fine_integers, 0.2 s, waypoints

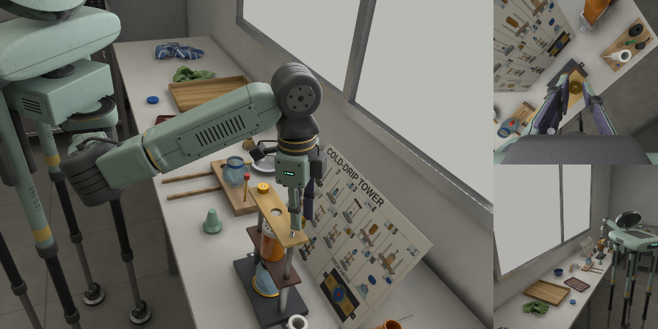R 796 -94 301, 14 0 -99, -2 -100 0, 23. Base. Camera 903 -628 785, -31 76 -57, 92 40 4
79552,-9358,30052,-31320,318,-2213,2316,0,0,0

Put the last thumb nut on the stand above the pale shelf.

79799,-9914,29952,-31332,206,-2221,1741,7,5,1
